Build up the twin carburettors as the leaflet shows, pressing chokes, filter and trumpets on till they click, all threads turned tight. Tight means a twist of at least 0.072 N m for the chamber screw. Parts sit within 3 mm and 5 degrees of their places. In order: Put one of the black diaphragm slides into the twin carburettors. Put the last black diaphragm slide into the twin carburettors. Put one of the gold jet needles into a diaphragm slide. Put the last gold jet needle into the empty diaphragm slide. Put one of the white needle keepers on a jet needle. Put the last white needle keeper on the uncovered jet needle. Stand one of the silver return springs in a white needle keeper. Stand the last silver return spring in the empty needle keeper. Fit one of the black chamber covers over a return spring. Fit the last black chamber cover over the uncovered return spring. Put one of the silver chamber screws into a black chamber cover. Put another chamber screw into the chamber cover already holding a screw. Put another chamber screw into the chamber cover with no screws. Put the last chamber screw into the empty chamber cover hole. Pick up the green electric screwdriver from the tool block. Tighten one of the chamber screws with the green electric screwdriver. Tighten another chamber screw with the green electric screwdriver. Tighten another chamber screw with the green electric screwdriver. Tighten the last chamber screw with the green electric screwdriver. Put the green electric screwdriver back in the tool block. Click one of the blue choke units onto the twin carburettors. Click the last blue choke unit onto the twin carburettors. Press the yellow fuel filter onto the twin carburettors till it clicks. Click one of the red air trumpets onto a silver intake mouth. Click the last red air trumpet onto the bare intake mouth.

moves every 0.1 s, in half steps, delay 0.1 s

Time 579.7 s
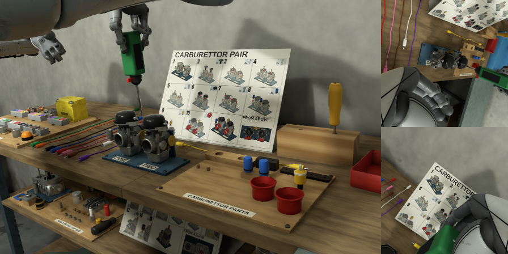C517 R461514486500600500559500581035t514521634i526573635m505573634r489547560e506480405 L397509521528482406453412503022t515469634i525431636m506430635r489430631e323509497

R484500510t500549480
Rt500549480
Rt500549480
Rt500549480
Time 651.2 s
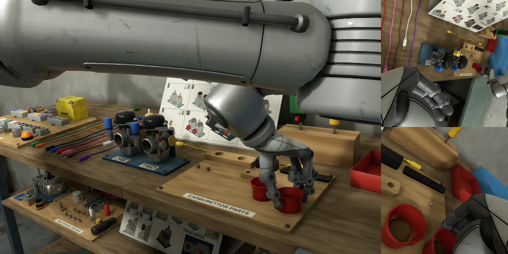C517 R541586406507599488589500545038t514524634i525577635m506578635r489544563e535508318 L398509521528482406453412503022t515469634i525431636m506430635r489430631e324509497

R494438501502502501500t504540485r500501498
R487420505507506504500t504541485
R475426514512512507500t504541485r500502499e503482503
R463446524517520510500t504541485e502506516
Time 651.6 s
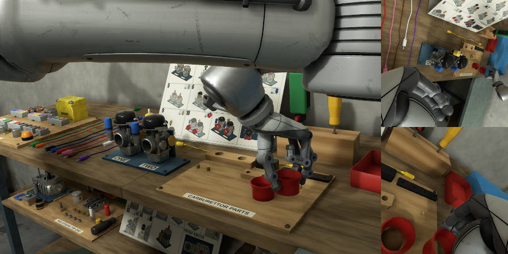C517 R540575407505599490590500544038t514524634i525577635m506578635r489545561e535503317 L398509521528482406453412503022t515469634i525431636m506430635r489430631e323509497

R453472528522524513500t504541485e501518522
R451484528524526515500t504541485e500522525
R451490528524524515500t503541485e498528525
R451492528522524515500t503541485
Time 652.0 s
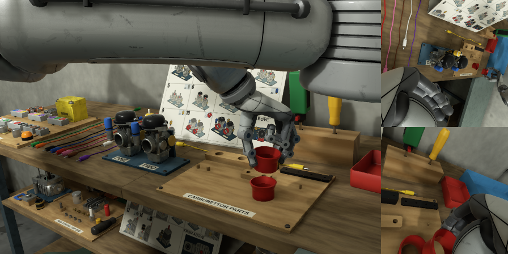C517 R529566414495600508596503526038t514523634i525577635m506578635r489547560e535506321 L398510521528482406453412503022t515469634i525431636m506430635r489430631e324509497

R449492529522524513500t503541485
R449492529524524513500t503541485
R451492528524526515500t503541485
R451494528524526515500t503541485
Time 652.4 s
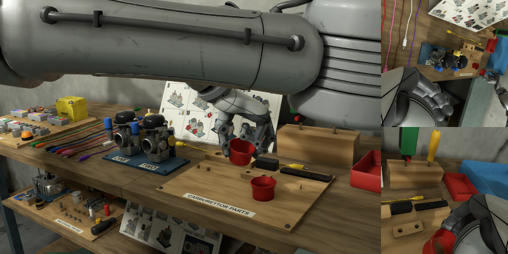C517 R519565422488596526599510509038t514523634i525577635m506578635r489547560e535513327 L398510521528482406453412503022t515469634i525431636m506430635r489430631e324509497

R449494529524524513500t503541485
R449492529524524513500t503541485
R449494529522524515500t503541485
R449494529522524515500t503541485
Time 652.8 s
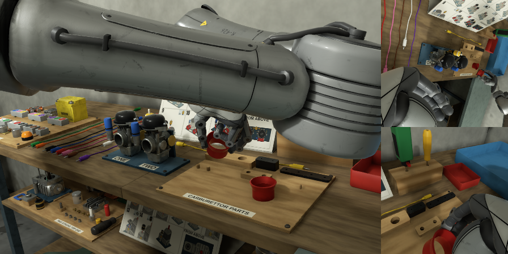C517 R508563429486588545598520493038t514523634i525577635m506578635r489547560e533522335 L398509521528482406453412503022t515469634i525431636m506430635r489430631e324509497

R449494529524524513500t503541485
R449494527524524513500t503541485e484534545
R447496527524524515500t502541485e490512550
R447498527524524515500t502541485e491498556
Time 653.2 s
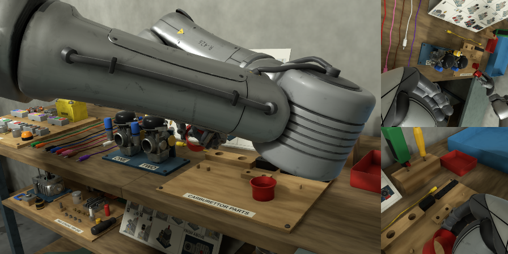C517 R497562437487577562593532480038t514523634i525577635m506578635r489547560e530528345 L397510521528482406453412503022t515469634i525431636m506430635r489430631e323509497

R447498527524524513500t502541485e490496560
R448500525524526513500t502541485e489496563
R447502526522526515500t502541485e485496565
R446504524522524515500t502541485e481498564
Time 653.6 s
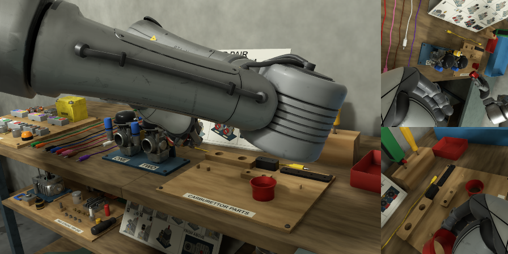C517 R486562444494564577584545470038t514523634i525577635m506578635r489547560e527527358 L397510521528482406453412503022t515469634i525431636m506430635r489430631e324509497

R446506524522524515500t502540485e477498565
R446508524524524515500t502540485e473500566
R444510524524524513500t502540485e468502570
R444512522522524513500t502541485e462502571
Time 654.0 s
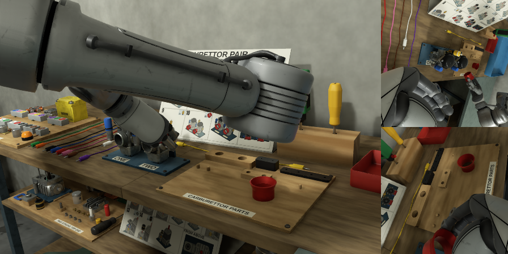C517 R475563450503549587572559465038t514523634i525577635m506578635r489547560e522528373 L397510521528482406453412503022t515469634i525431636m506430635r489430631e323509497

R444514522522526515500t502541485e460502570
R444514522524524515500t502541485e454498571
R444516522524524515500t501541485e449498570
R444516522522524515500t501541485e446500567
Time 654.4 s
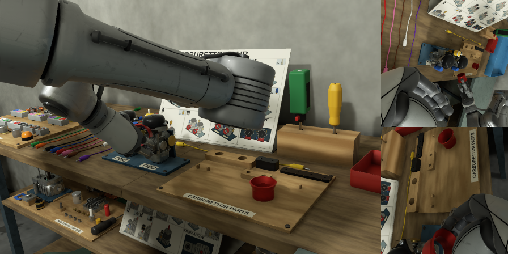C517 R463565456515533593559572464038t514523634i525577635m506578635r489547560e512528388 L397510521528482406453412503022t515469634i525431636m506430635r489430631e323509497

R444514522522526515500t501540485e442500566
R444514522524526513500t501540485e438498565
R442516523524524513500t501541485e435496561
R442514525522524515500t501541485e432494558
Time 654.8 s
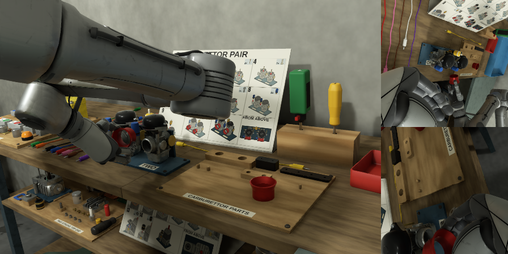C517 R451569462531519593545583468038t514523634i525577635m506578635r489547560e498527403 L397510521528482406453412503022t515469634i525431636m506430635r489430631e323509497

R444514524522524515500t501541485e431492554
R445516526522524515500t501540485e428492551
R454518532519520512500t501540485e434486543
R471522542512512507500t501540485e446474538
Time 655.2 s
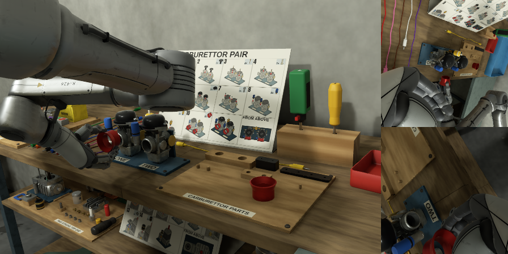C517 R440572468546507588531592476038t514523634i525577635m506578635r489547560e483526414 L397510521528482406453412503022t515469634i525431636m506430635r489430631e323509497

R489524548505506505500t501540485e462468530
R500522543t501540485e475470523
R505514530500500502500t501540485i498479494e487478514
R503504512t500540485e495490505
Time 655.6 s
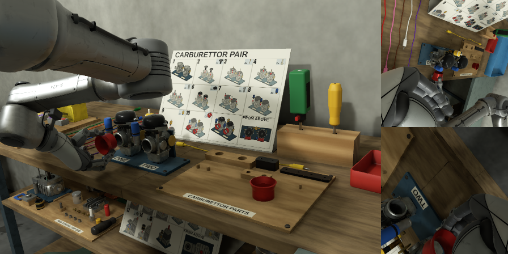C517 R438577478551504586528594479038t514523634i525577635m506578635r489547560e476520419 L397510521528482406453412503022t515469634i525431636m506430635r489430631e323509497

Rt500540485
Rt499534489i498482495m500484494
Rt498529491i498485496m500486495
Rt498529491
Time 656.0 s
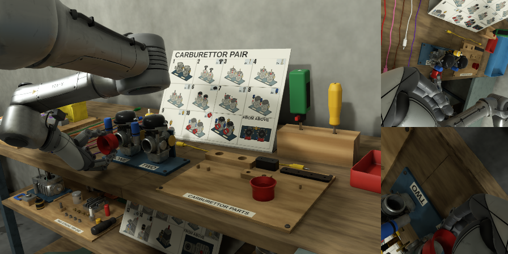C517 R438577479550505586527594479038t514523634i526577635m506578635r489547560e476519419 L397510521528482406453412503022t515469634i525431636m506430635r489430631e323509497

Rt498529491
R501498496t498529491
Rt498529491
Rt498529492m500486496
R501498498t498529492
Rt498529492
R502498500t498530491
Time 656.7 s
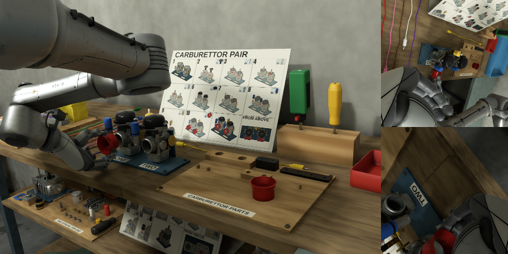C517 R438577479550505586527594479038t514523634i526576635m507578635r489547560e476519419 L397510521528482406453412503022t515469634i525431636m506430635r489430631e323509497

R506500509499506502500t498530491e493498504
R511500518497510503500t498530491e488488509
R514498521497508503500t498530491e487474514
R515498521t498530491e491468513
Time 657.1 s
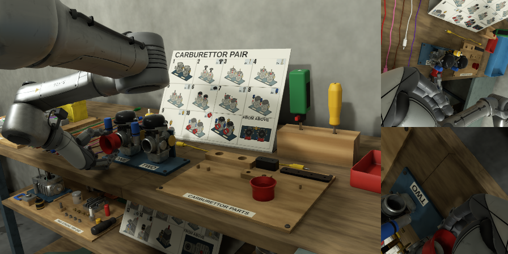C517 R440578482554507584525594476038t514523634i526576635m507578635r489547560e475516421 L397510521528482406453412503022t515469634i525431636m506430635r489430631e323509497

R517498520t498532491i498484496m500485495e491466513
R519496520500500500500t498532491
R519496518t499536488i497482495m500483494
R519496520t498531491i497484496m500486496
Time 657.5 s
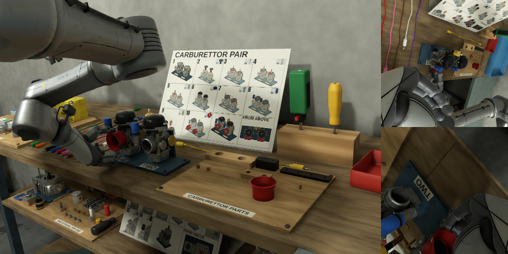C517 R443578486555507583524594476037t514523634i527576635m507577635r489547560e474511422 L397509521528482406453412503022t515469634i525431636m506430635r489430631e323509497

R519498520t504535488i497482495m499484494
R519498518t504539486i497480494m499482493
Rt504541485i497479494m499481493
Rt504541485
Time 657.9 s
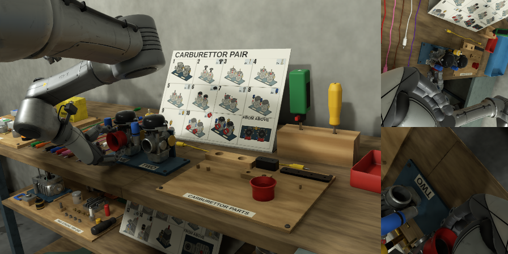C517 R443578486554508583524594475037t514523633i526577635m506576634r489547560e474511422 L397509521528482406453412503022t515469634i525431636m506430635r489430631e324509497

Rt504541485
R510498508t504541485
R506498501t504541485
R501498496t505541485
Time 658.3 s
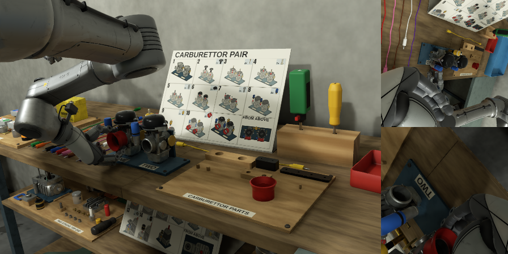C517 R443578486555508583524594476037t514523634i526577635m506576634r489547560e474512422 L397509521528482406453412503022t515469634i525431636m506430635r489430631e324509497

R498496492t505541484e491488506
R498496492t505541484
Rt505541484
Rt505541485
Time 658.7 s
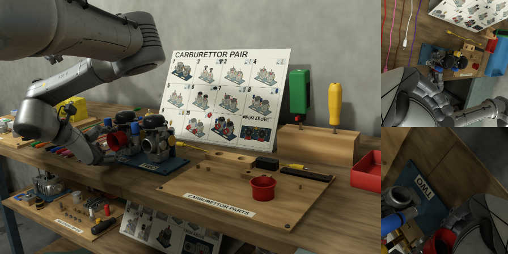C517 R443578486555507583524594476037t514524634i526577635m506577635r489547560e473510423 L398510522528482406453412503022t515469634i525431636m506430635r489430631e323509497

Rt504541485
Rt503532490i498484496m500485495
R500496492t501511498i499494499m500495499
R503496489t500499500i500501500m500501500
hold
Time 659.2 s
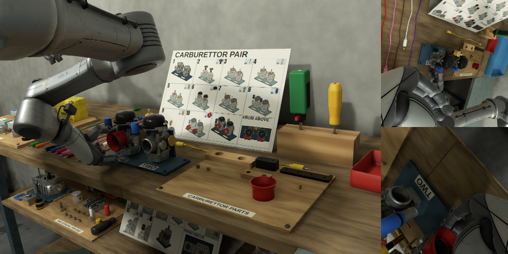C517 R443578486555507583524594476039t514523634i526577635m506578635r489547560e474510423 L397510522528482406453412503022t515469634i525431636m506430635r489430631e323509497

Ri500501500
R501496494t500500499i500501500m500500499
Rt500498499i500503500m500502499
Rt499494499i500507500m500506499r500499503
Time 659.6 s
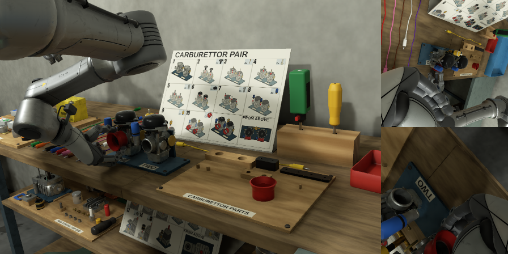C517 R443577485555507583524594476043t514521634i526579635m506580635r489547560e474509423 L397509521528482406453412503022t515469634i525431636m506430635r489430631e323509497

Rt499491500i500509500m501510500r500499505
Rt499494501m501508500r500499506
Rt500498501i500503500m501502500r500499506
Rm500499500r500499505
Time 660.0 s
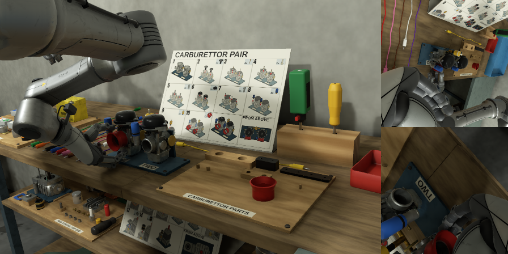C517 R443577485555507583524594476060t512513634i526588635m507590635r489546566e474509423 L397510521528482406453412503022t515469634i525431636m506430635r489430631e323509497

Rr500498504
R499498494t500499500i500502500m500501500
R487498481t499497500i500503500m500503500
R474498463r500500501e480490509
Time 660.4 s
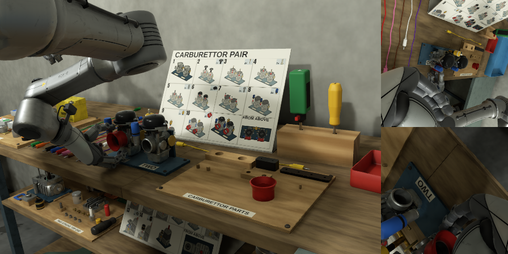C517 R443577484555507583524594476059t512513634i526589635m507589635r489543571e474510423 L397510521528482406453412503022t515469634i525431636m506430635r489430631e323509497

R475494450496498499500e482476511
R487488446492496500500e501476504
R516480447484490500500e535468493
R543474448473484500500
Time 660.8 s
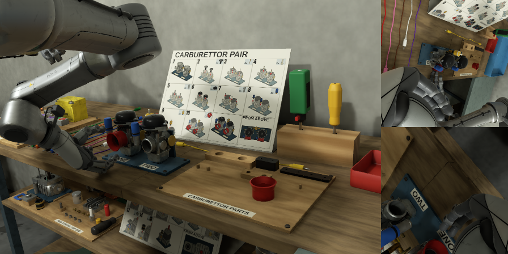C517 R439576474552511585525593472064t512511634i526591635m507591635r489544571e475504424 L397510521528482406453412503022t515469634i525431636m506430635r489430631e323509497

R557468449469480499500
R557466449469480499500
R557468449469480499500
R556468451469480499500
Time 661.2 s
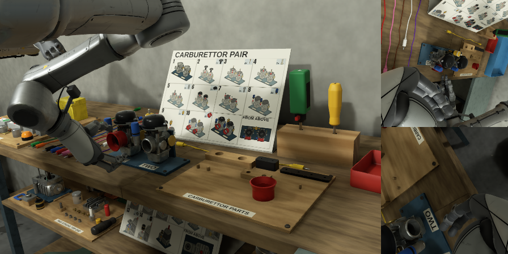C517 R450571464539530587531585457064t512511634i526591635m507591635r489544571e491492417 L398510521528482406453412503022t515469634i525431636m506430635r489430631e323509497

R556468451468480497500
R558468451468478497500e569454446
R560470452469478499500e571458437
R561472454469480499500
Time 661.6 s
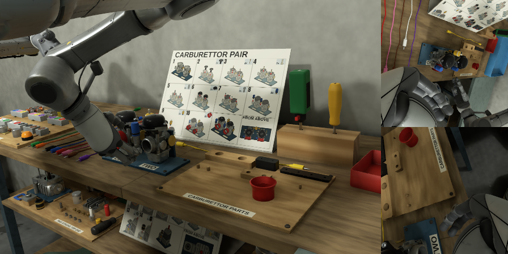C517 R461565453526550583539573444064t512511634i526591635m507591635r489544571e506481405 L397509521528482406453412503022t515469634i525431636m506430635r489430631e323508497

R559476457469480499500
R560480458469480499500
R563484462469480499500
R566488465469480499500
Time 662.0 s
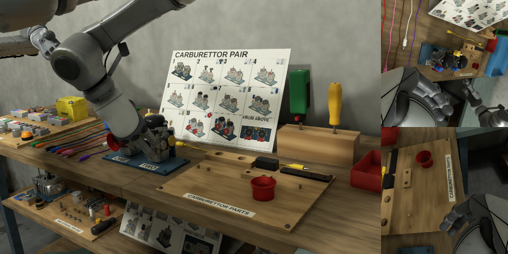C517 R473561444514568572549559435064t512511634i526591635m507591635r489544571e518473391 L397510521528482406453412503022t515469634i525431636m506430635r489430631e323509497

R566494467469478499500
R568498467469478499500
R569502471469480499500
R569506473468480497500
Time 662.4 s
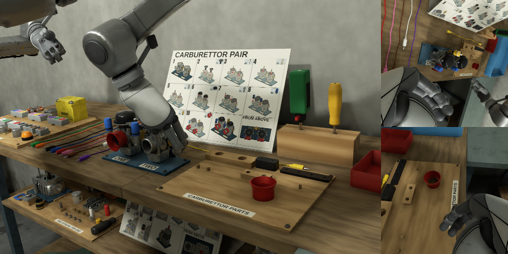C517 R485561437504581558558545432064t512511634i526591635m507591635r489544571e523469380 L397510521528482406453412503022t515469634i525431636m506430635r489430631e323509497

R570508476468478497500
R570510476469478499500
R570510476469480499500e507494480
R572512476469480499500
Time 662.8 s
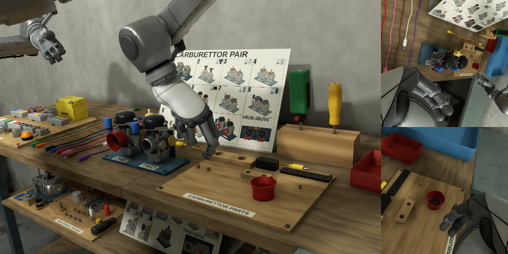C517 R500563431497593538569529434064t512511634i526591635m507591635r489544571e527468372 L397510521528482406453412503022t515469634i525431636m506430635r489430631e323509497

R570510476469478499500
R570510476469478499500
R570512476470480497500
R568512477470480497500
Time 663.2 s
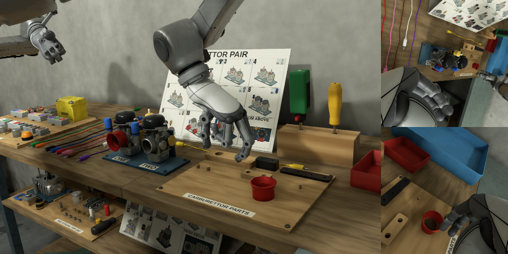C517 R517567425492599511580513441064t512511634i526591635m507591635r489544571e528468368 L397509521528482406453412503022t515469634i525431636m506430635r489430631e323509497

R563512478473480498500
R553510481477482499500
R537506485483488498500
R522502490489494499500
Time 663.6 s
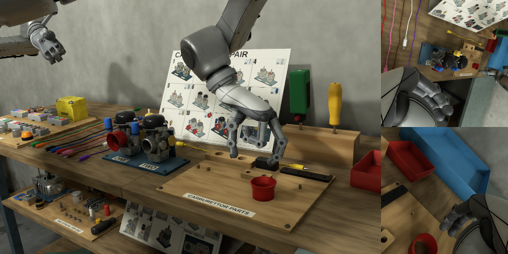C517 R530569420492599491587502451064t512511634i526591635m507591635r489544571e529469369 L397510521528482406453412503022t515469634i525431636m506430635r489430631e323509497

R509500494
hold
hold
hold
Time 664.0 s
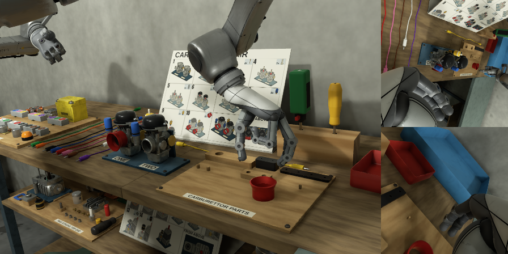C517 R531569419493599487588500453064t512511634i526591635m507591635r489544571e529470369 L397510521528482406453412503022t515469634i525431636m506430635r489430631e323509497

R502522500
R502546501501498498500
R500560502
R500560502
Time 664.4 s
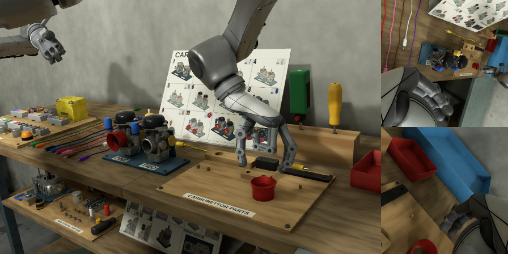C517 R532576420494599488589500454064t512511634i526591635m507591635r489544571e528475372 L397510521528482406453412503022t515469634i525431636m506430635r489430631e323509497

R500550500
R500534498
R499518496
hold
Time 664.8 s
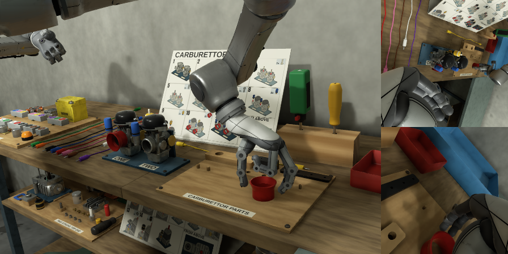C517 R532586420494599488589500454064t512511634i526591635m507591635r489544571e528480374 L397510521528482406453412503022t515469634i525431636m506430635r489430631e323509497

hold
hold
Rt501504500i499496500m500497500
Rt501506500i499495500m500495500
Ri500495500
